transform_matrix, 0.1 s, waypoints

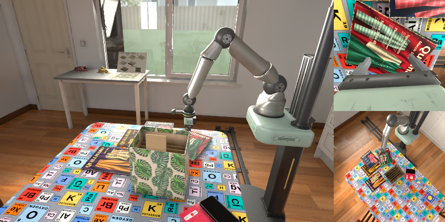R 490 59 72, 0 1 -100, 10 -99 -1, 110. Base. Camera 464 1122 691, 13 -90 -40, -99 -15 0
matrix: 0.995 0.101 -0.002 0.490 0.101 -0.995 0.008 0.059 -0.001 -0.008 -1.000 0.072; gripper: 0.110
base: 0.000 0.000 0.000

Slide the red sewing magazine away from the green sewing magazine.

matrix: 0.994 0.105 -0.007 0.481 0.105 -0.994 0.013 0.064 -0.006 -0.014 -1.000 0.072
